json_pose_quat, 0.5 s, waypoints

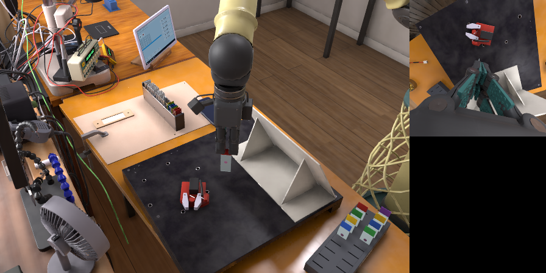R 726 -271 224, 0 1 -100, -72 -69 -1, 0. Base. Camera 1157 195 824, -46 -59 -67, -78 62 -1
{"arm": {"position": [0.726, -0.271, 0.224], "rotation": [0.004, -0.920, 0.391, -0.001], "gripper": 0.000}, "base": [0.000, 0.000, 0.000]}

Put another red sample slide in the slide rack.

{"arm": {"position": [0.687, -0.456, 0.225], "rotation": [0.000, -0.985, 0.174, 0.001]}}
